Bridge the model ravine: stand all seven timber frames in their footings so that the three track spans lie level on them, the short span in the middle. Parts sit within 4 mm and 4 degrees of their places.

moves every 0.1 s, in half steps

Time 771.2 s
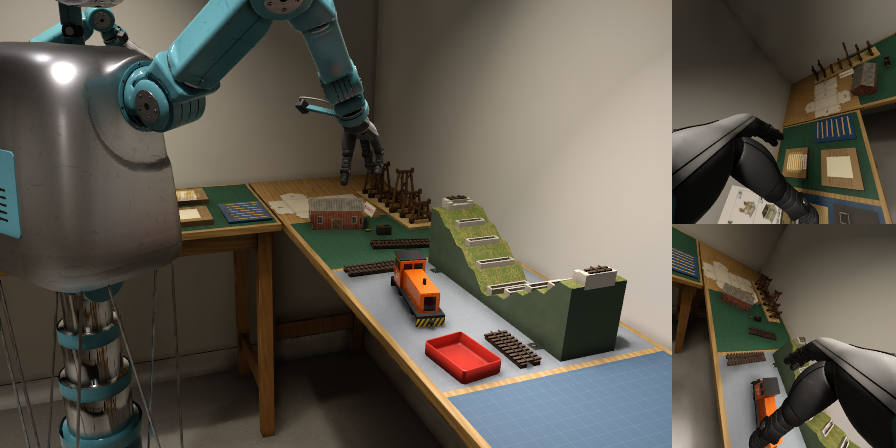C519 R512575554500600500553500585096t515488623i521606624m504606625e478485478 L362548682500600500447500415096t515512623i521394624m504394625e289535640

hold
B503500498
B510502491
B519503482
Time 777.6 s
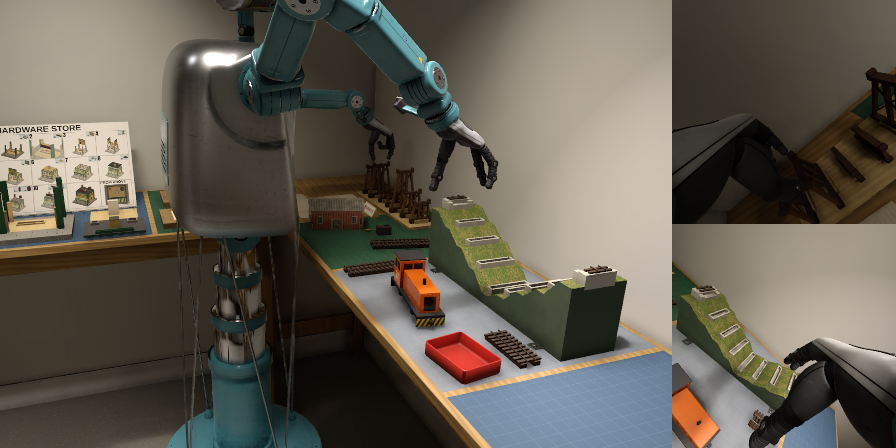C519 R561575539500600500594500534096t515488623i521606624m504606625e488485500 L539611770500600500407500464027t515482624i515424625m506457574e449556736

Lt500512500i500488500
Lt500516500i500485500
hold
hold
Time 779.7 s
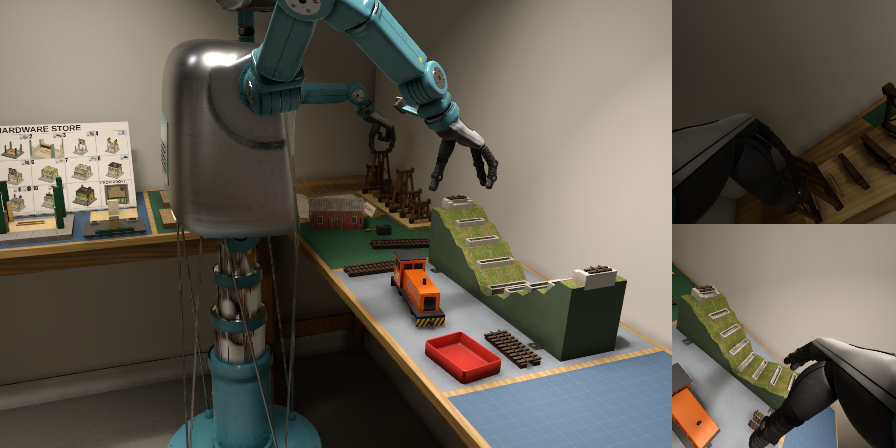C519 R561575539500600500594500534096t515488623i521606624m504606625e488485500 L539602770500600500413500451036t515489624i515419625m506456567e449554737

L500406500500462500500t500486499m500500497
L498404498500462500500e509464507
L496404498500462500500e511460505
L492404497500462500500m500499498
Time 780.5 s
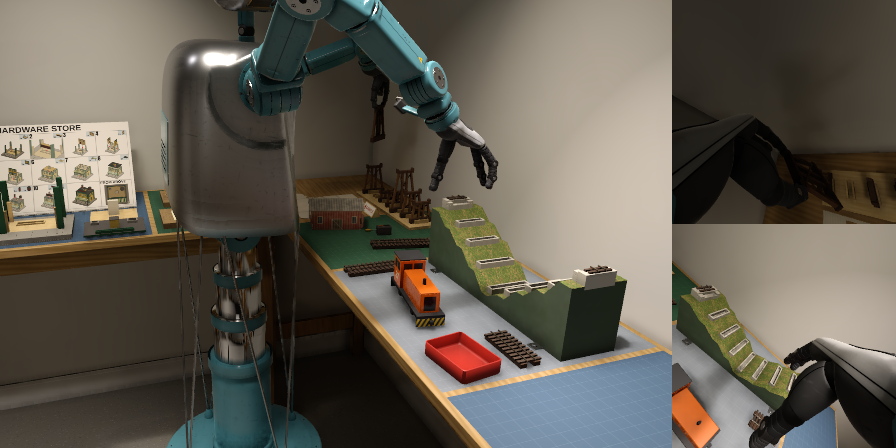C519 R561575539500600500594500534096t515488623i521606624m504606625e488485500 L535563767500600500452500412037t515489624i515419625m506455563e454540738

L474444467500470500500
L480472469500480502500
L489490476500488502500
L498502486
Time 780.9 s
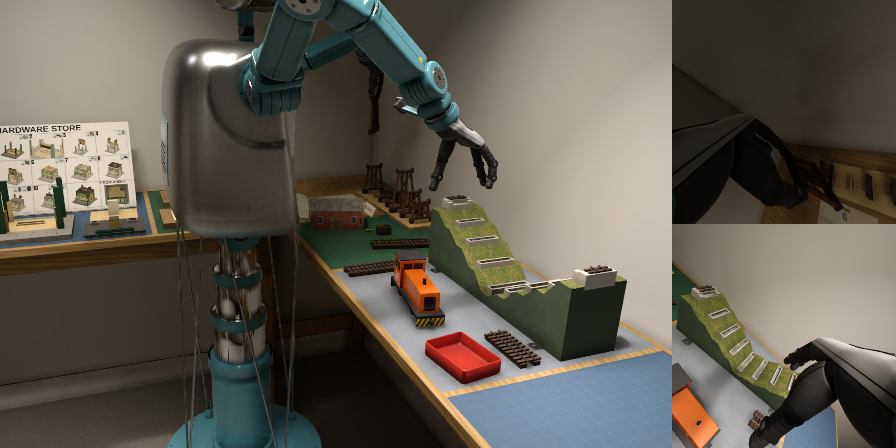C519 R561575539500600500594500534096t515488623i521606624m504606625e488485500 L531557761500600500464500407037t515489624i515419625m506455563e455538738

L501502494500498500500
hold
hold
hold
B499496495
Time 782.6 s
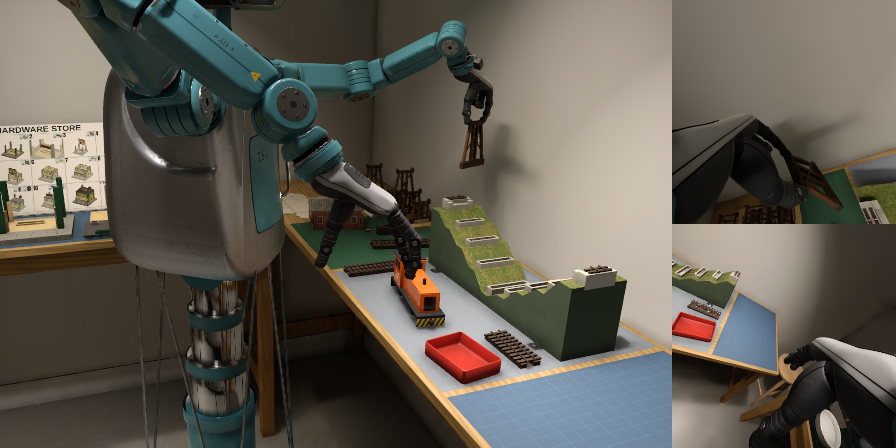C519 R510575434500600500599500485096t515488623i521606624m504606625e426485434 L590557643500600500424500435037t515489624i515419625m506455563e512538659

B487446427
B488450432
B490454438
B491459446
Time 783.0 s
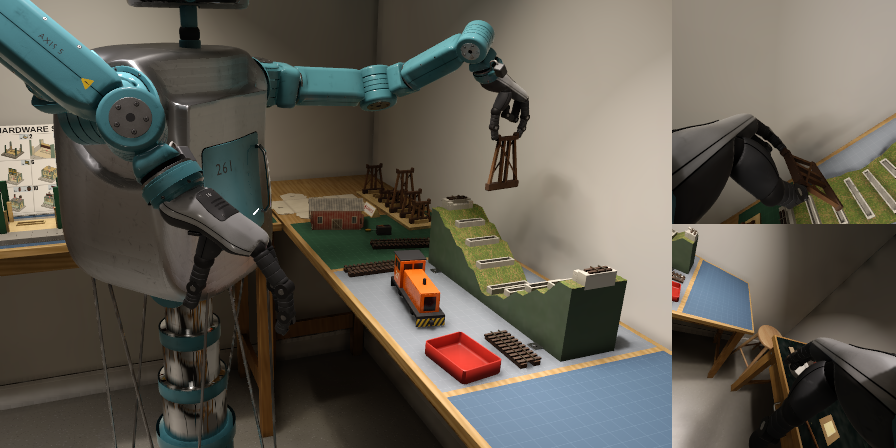C519 R469575396500600500593500463096t515488623i521606624m504606625e392485417 L596557581500600500411500454037t515489624i515419625m506455563e523538620

B493466454
B495473463
B496481474
B498489485
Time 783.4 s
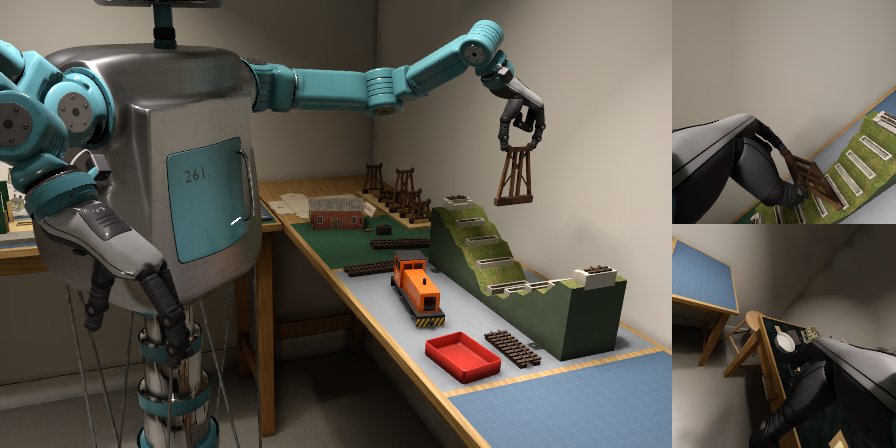C519 R449575383501600500589500453096t515488623i521606624m504606625e371485411 L593557554500600500407500463037t515489624i515419625m506455563e525538597

hold
hold
L517506506 B500500500
L532512504
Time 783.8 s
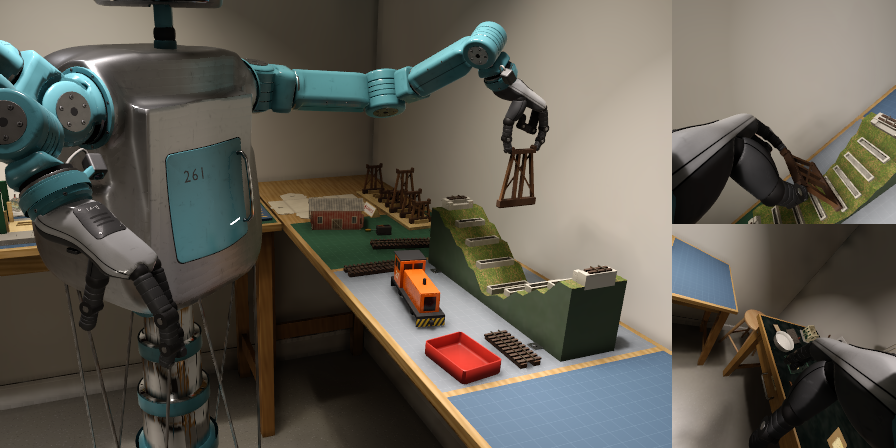C519 R448574383500600500588500453096t515488623i521606624m504606625e370485411 L596558554500600500407500464037t515489624i515419625m506455563e525538595

L545538495
L551570492
L541596493502502500500
L525606491
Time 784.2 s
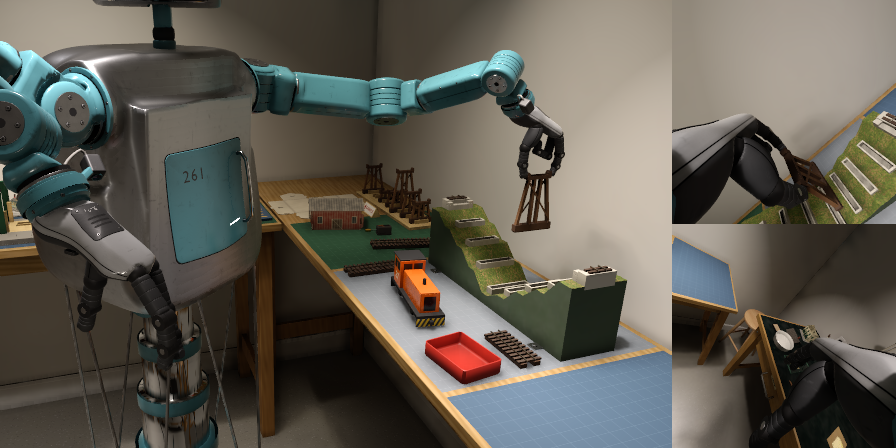C519 R448575383500600500588500453096t515488623i521606624m504606625e370485411 L605574553499600501406500465037t515489624i515419625m506455563e527542589

L511612491
L505612495
L502602498e490536503
L500588500
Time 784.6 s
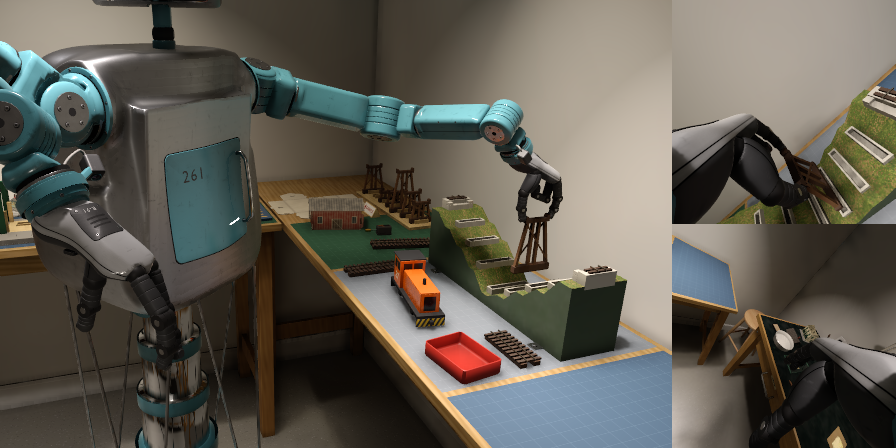C519 R448575383500600500588500453096t515488623i521606624m504606625e370485411 L606594551500600501406500465037t515489624i515419625m506455563e525551588

L500564502500502500500
L500540500
L500518500
hold
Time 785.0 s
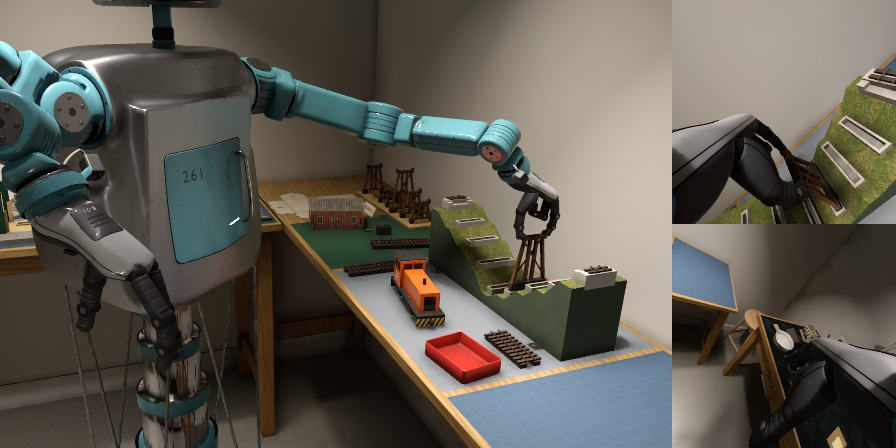C519 R448575383500600500588500453096t515488623i521606624m504606625e370485411 L606604552500600501406500466037t515489624i515419625m506455563e524555588

hold
hold
hold
L502500504
L501500506
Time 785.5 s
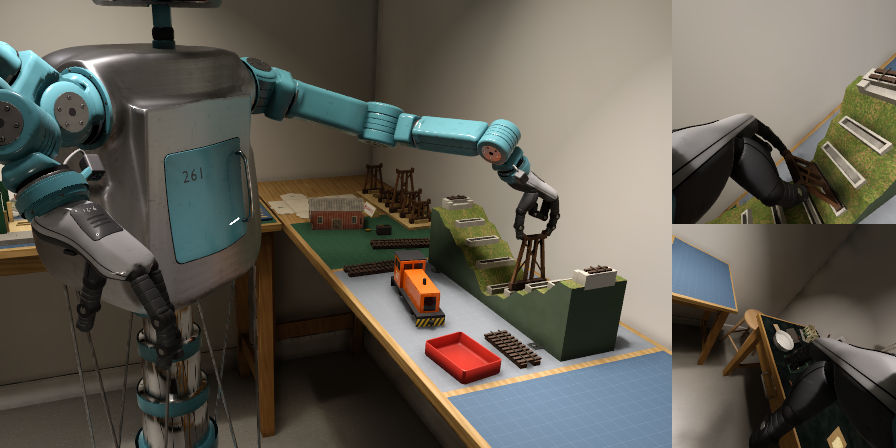C519 R448575383500600500588500453096t515488623i521606624m504606625e370485411 L606604552500600501406500466037t515489624i515419625m506455563e524555588

L501500508
L501500506
hold
L500500502
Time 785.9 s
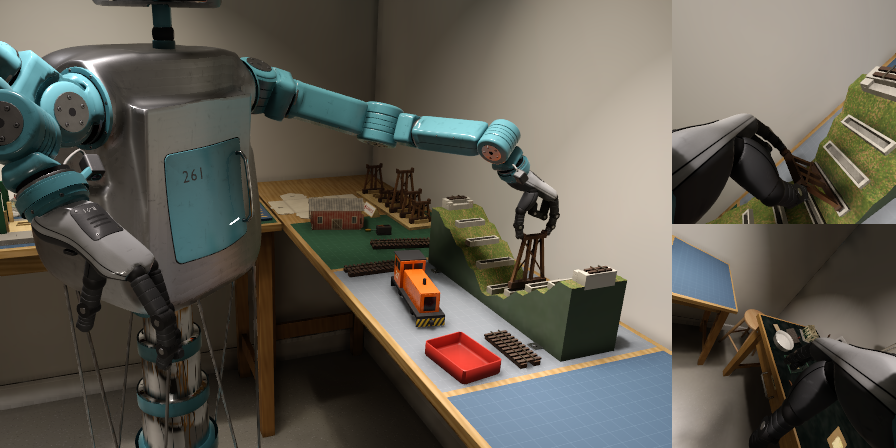C519 R448575383500600500588500453096t515488623i521606624m504606625e370485411 L606604553500600501406500466037t515489624i515419625m506455563e524555589

hold
hold
hold
hold
L500500502
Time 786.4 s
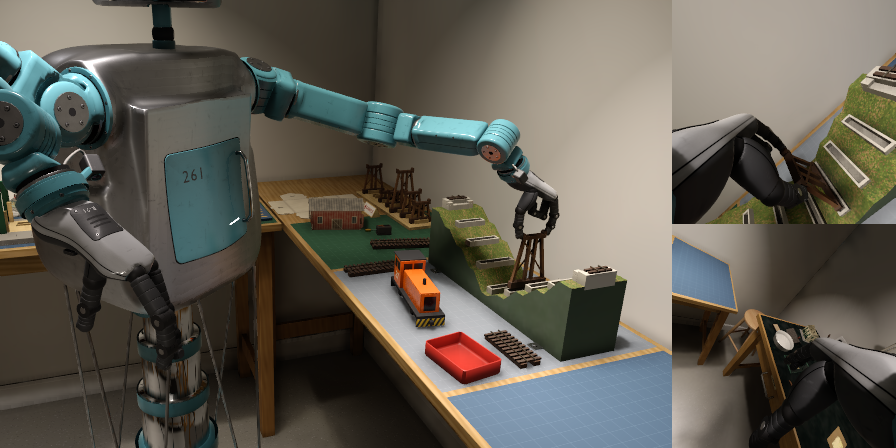C519 R448575383500600500588500453096t515488623i521606624m504606625e370485411 L606604553500600501406500466037t515489624i515419625m506455563e524555589

L500504502
L500508502
L500510500
L500508500
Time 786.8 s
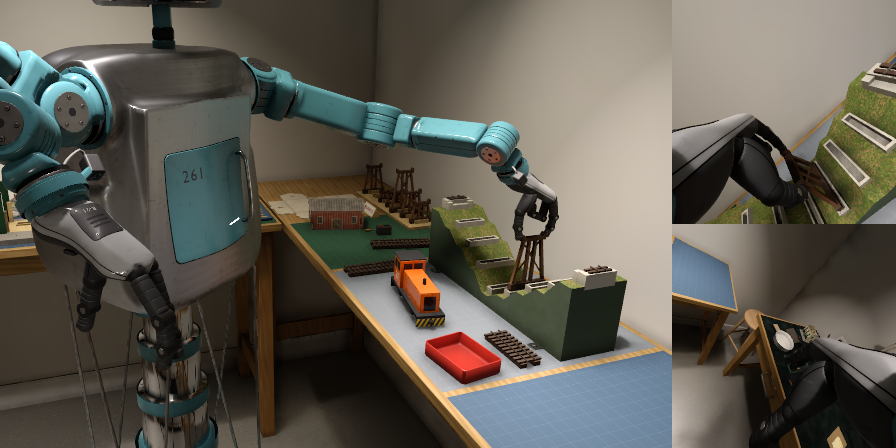C519 R448575383500600500588500453096t515488623i521606624m504606625e370485411 L606605554500600501406500466037t515489624i515419625m506455563e524555589

L500508500
L500508500
L500510500
L500510500
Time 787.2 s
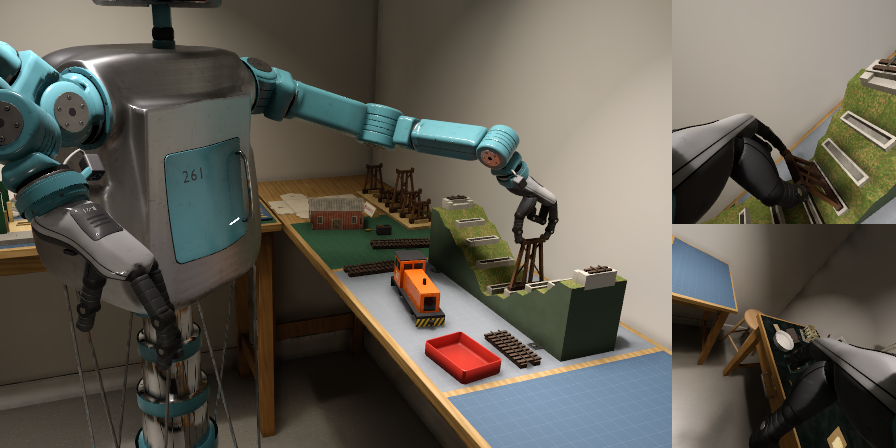C519 R448575383500600500588500453096t515488623i521606624m504606625e370485411 L606607553500600501406500466037t515489624i515419625m506455563e524556589

L500508500
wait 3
Lt501493500i501507500
L500502500t500501500i500501500
Li500499500
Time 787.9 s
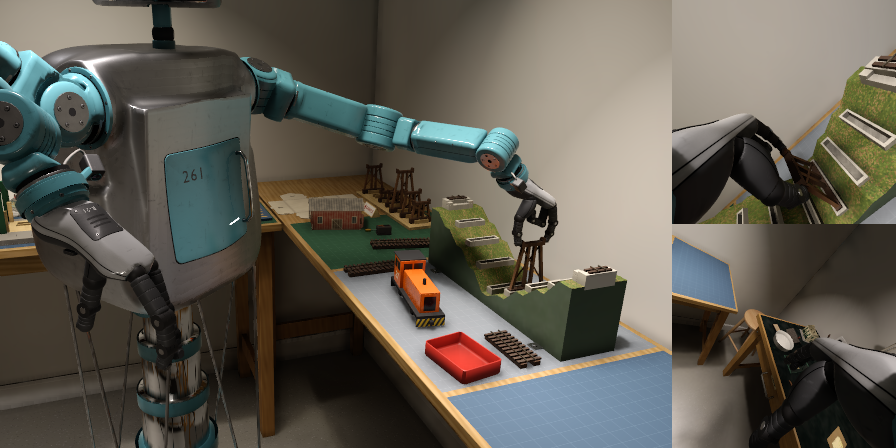C519 R448575383500600500588500453096t515488623i521606624m504606625e370485411 L606608553500600501406500466039t515491624i515418625m506455563e523556588

Lt500501500i500498500
L498498500t500502500i500498500
L498494500t500503500i500498500
L500480500t500508500i500492500m500501504
L500466502500502500500i500491500m500502507
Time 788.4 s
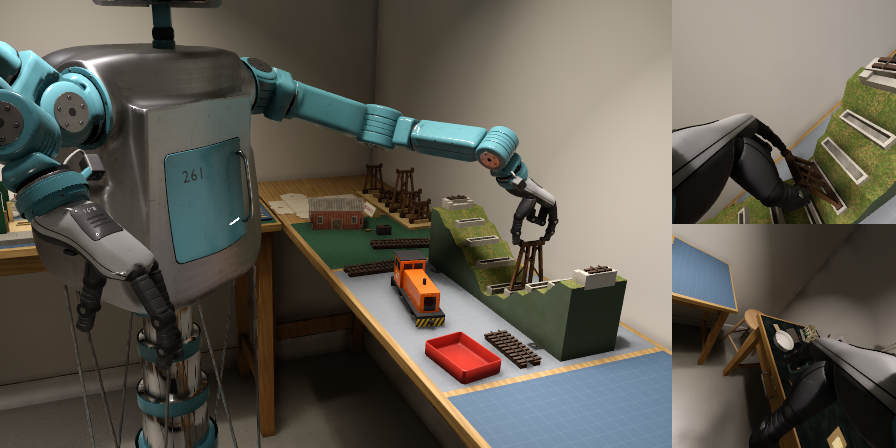C519 R448575383500600500588500453096t515488623i521606624m504606625e370485411 L606607553500600501406500466043t515493624i515416625m506455563e524556589

L498454514500514500500m500501508
L494448530500528500500m500500506
L488448547500536500500m500499504
L483454558500538500500m500500503
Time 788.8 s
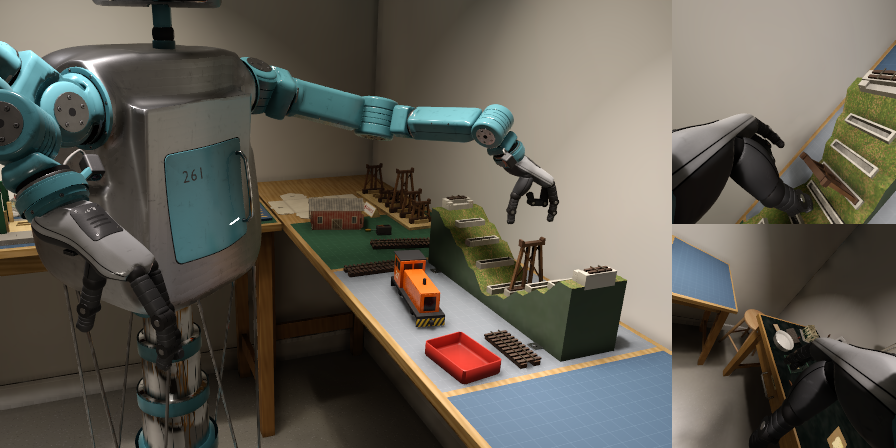C519 R448575383500600500588500453096t515488623i521606624m504606625e370485411 L604596559500600501402500482052t515499625i515408625m506457572e521552598

L480462566498538500500m500500502
L478468568498538500500
L471474569498538500500
L468480567500538502500
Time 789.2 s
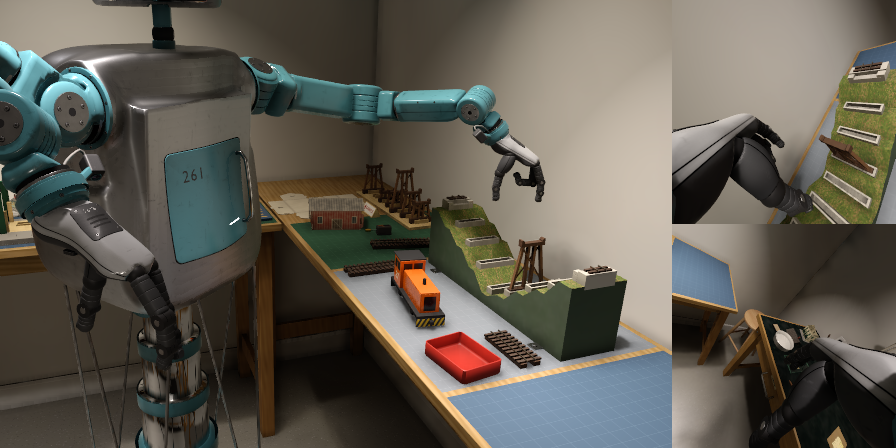C519 R448575383500600500588500453096t515488623i521606624m504606625e370485411 L599589573501600500401501510052t515499625i515407625m506457574e513546615

L463488558500536502500
L462494546500530500500
L468500530500522500500
L478502515498514502500
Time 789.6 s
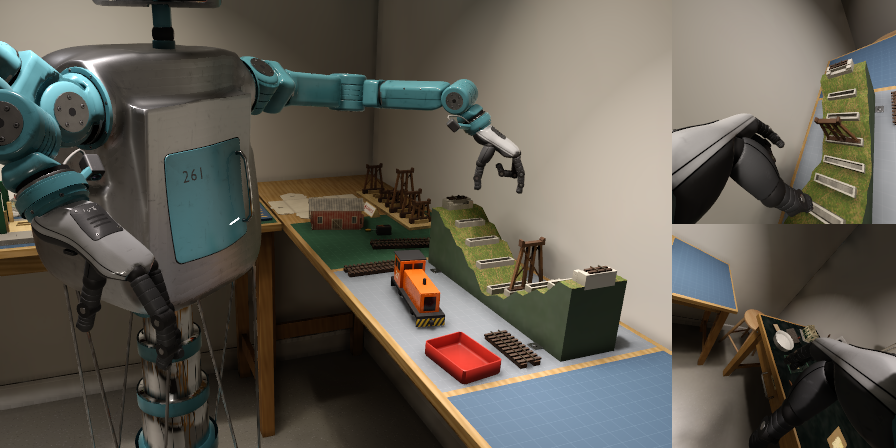C519 R448575383500600500588500453096t515488623i521606624m504606625e370485411 L593587583501600501405501530052t515499625i515407625m506457574e505541625

L489502507
hold
hold
hold
B500502503
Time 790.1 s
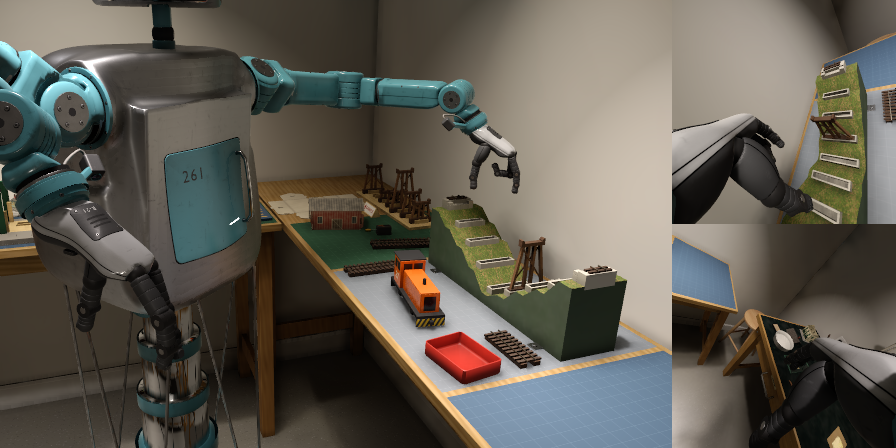C519 R448575383500600500588500453096t515488623i521606624m504606625e370485411 L591587584500600499406500534052t515499625i515407625m506457574e504540626

B501510511
B502520523
L503504504500500500500 B502531535
B502541546
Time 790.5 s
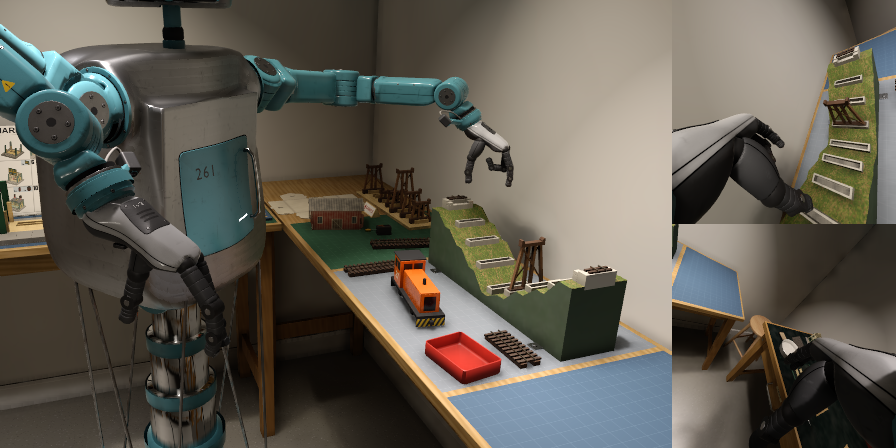C519 R457575389500600500590500457096t515488623i521606624m504606625e381485415 L590587597500600500404500530052t515499625i515407625m506457574e501540638

B502549556
L500502504 B502555564
B502560570
B502564574
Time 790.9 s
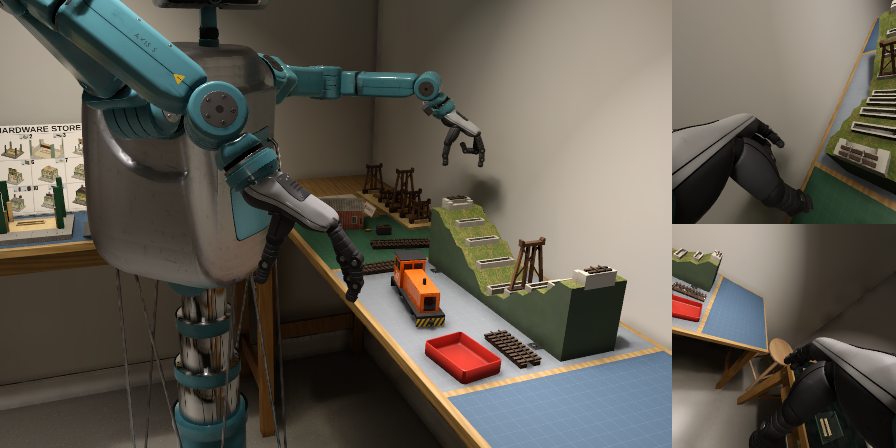C519 R496575423500600500597500477096t515488623i521606624m504606625e413485431 L583587654500600500400500509052t515499625i515407625m506457574e488540673

B502566576
B502566576
B502564574
B502561570
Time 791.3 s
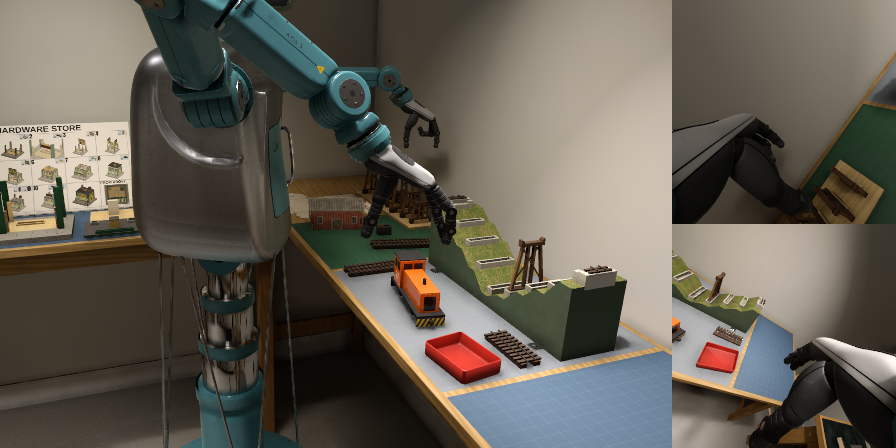C519 R530575470500600500600500500096t515488623i521606624m504606625e447485458 L561588715500600500401500486052t515499625i515407625m506457574e465540711

B502556564
B502549557
B502541548
B502532537
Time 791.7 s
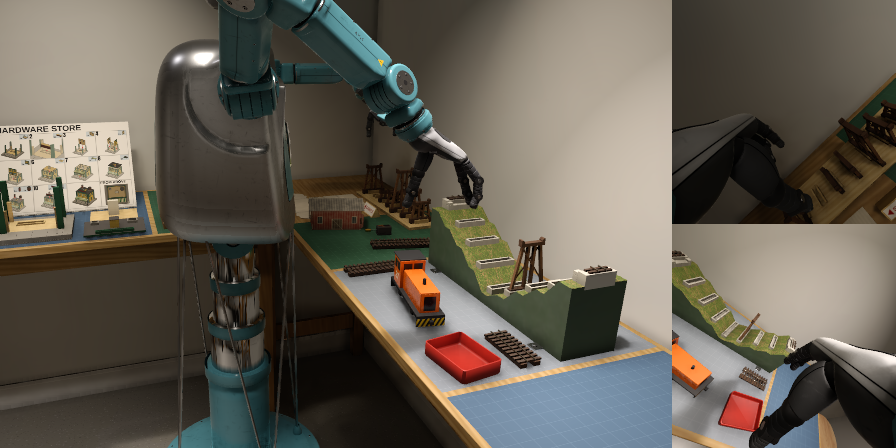C519 R546574507500600500599500516096t515488623i521606624m504606625e468485484 L538588754501600500404500470052t515499625i515407625m506457574e441540736

B501522526
B501511514
hold
hold
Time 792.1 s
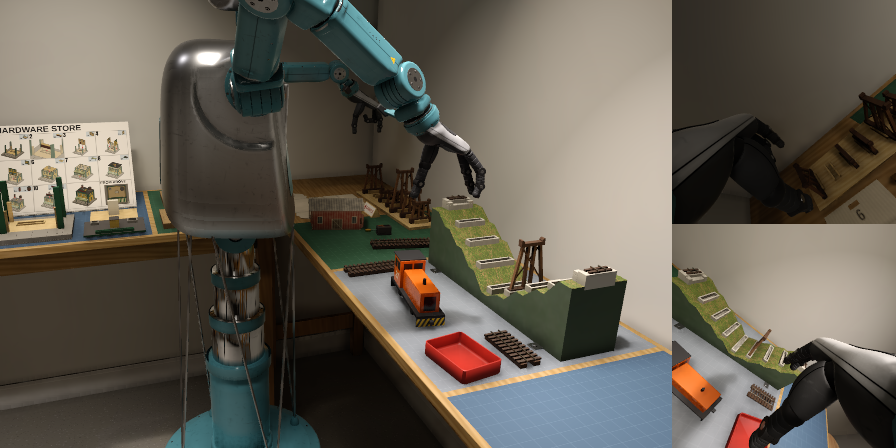C519 R551574523500600500597500523096t515488623i521606624m504606625e474485492 L526588768501600500407500464052t515499625i515407625m506457574e433540742

hold
hold
hold
hold
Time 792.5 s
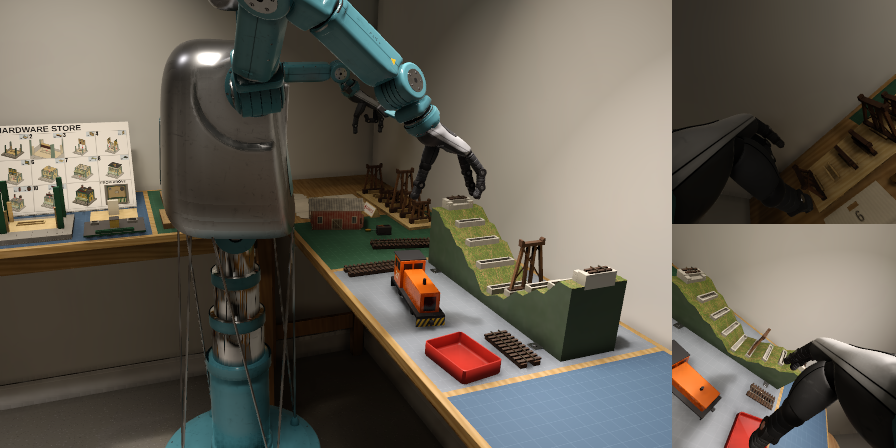C519 R551574522500600500597500522096t515488623i521606624m504606625e473485492 L527588768500600500407500464052t515499625i515407625m506457574e433540742

hold
L513500508
L526504521500498500500
L537524541
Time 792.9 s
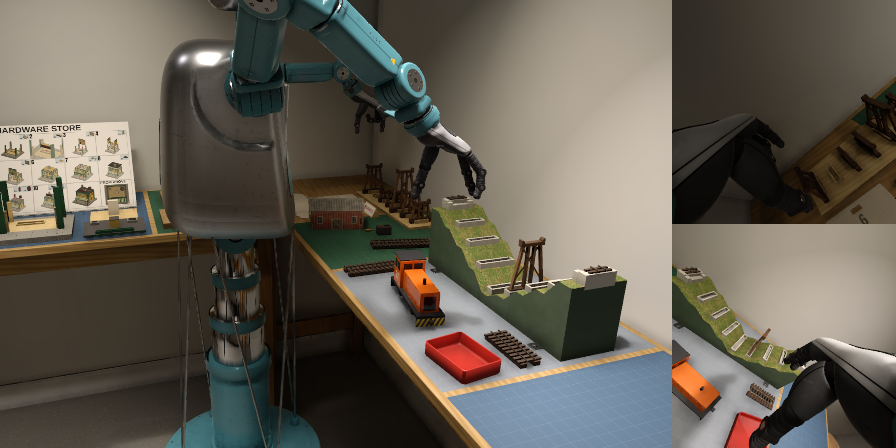C519 R551574522500600500597500522096t515488623i521606624m504606625e473485492 L529588769500600500407500464052t515499625i515407625m506457574e437542742

L540550553
L526576555
L508588551
L497590540
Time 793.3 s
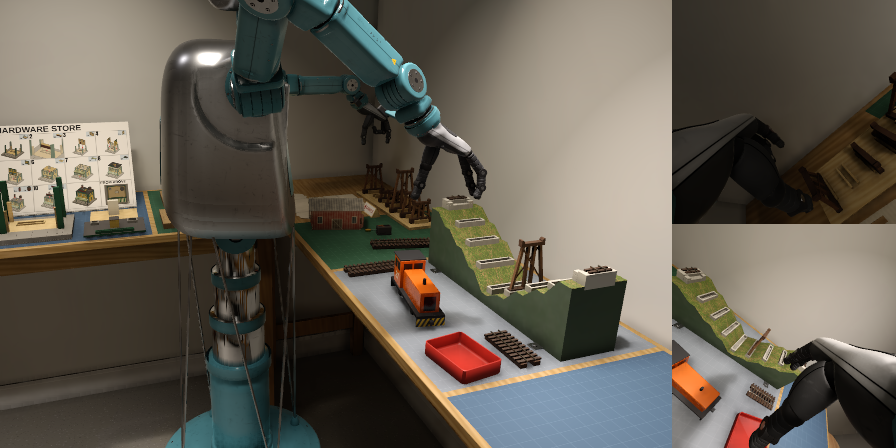C519 R551575522500600500597500522096t515488623i521606624m504606625e474485492 L535599779500600499407500463052t515499625i515407625m506457574e449550739

L495580528
L496560516
L499538508
L500518502
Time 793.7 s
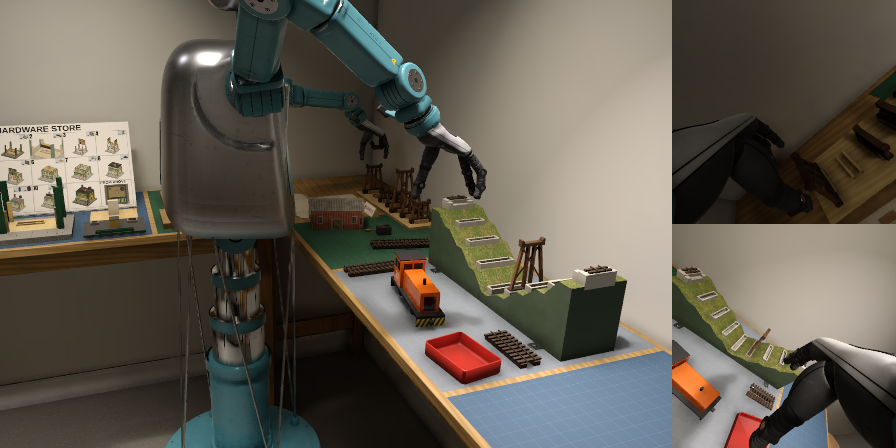C519 R551575522500600500597500522096t515488623i521606624m504606625e474485492 L534615784500600500407500463052t515499625i515407625m506457574e453555736

hold
hold
hold
hold
L500508500t500496500i500505500
